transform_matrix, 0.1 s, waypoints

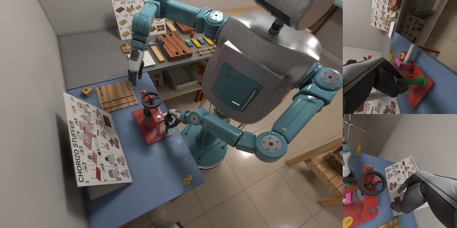R 448 -327 302, -1 0 -100, 91 42 0, 19, tips 15 23 125, 15 70 125, 6 44 74. L 414 -143 92, 48 -15 -86, 30 96 0, 5, tips 16 -33 124, 16 -60 125, 7 -45 63. Base. Camera 754 120 840, -45 -33 -83, -70 71 10
right matrix: -0.424 0.906 -0.005 0.448 0.906 0.424 0.000 -0.327 0.002 -0.005 -1.000 0.302; gripper: 0.019; thumb: 0.015 0.023 0.125; index: 0.015 0.070 0.125; middle: 0.006 0.044 0.074
left matrix: -0.824 0.296 0.484 0.414 0.258 0.955 -0.146 -0.143 -0.505 0.004 -0.863 0.092; gripper: 0.005; thumb: 0.016 -0.033 0.124; index: 0.016 -0.060 0.125; middle: 0.007 -0.045 0.063
base: 0.000 0.000 0.000

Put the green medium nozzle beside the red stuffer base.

right matrix: -0.432 0.902 -0.007 0.448 0.902 0.432 0.000 -0.327 0.003 -0.006 -1.000 0.302; middle: 0.006 0.043 0.073
left matrix: -0.824 0.296 0.484 0.414 0.258 0.955 -0.146 -0.143 -0.505 0.005 -0.863 0.092; gripper: 0.011; thumb: 0.016 -0.028 0.124; index: 0.017 -0.064 0.125
